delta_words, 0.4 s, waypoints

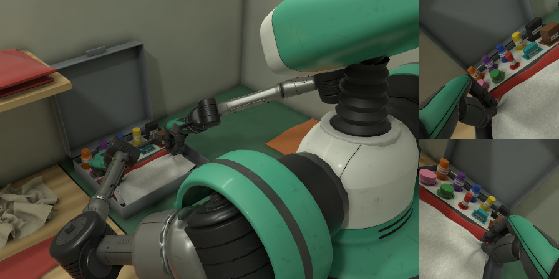R -107 743 1028, -13 99 6, -68 -13 72, 0, tips 20 44 123, 26 56 127, 5 47 123, -10 43 56, -22 42 51. L -261 747 893, -5 99 13, 63 13 -76, 0, tips 17 -37 123, 24 -49 125, 5 -45 123, -10 -43 56, -22 -42 51. Base. Camera 789, 0 56 83, 100 0 0

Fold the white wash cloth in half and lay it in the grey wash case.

R right 1 up 2 near 1 tipaway 0t500527486i493477490m500490494r500500500l501499501 L up 2 tipaway 0t503469485i494519491m499511493r500500500l500500500
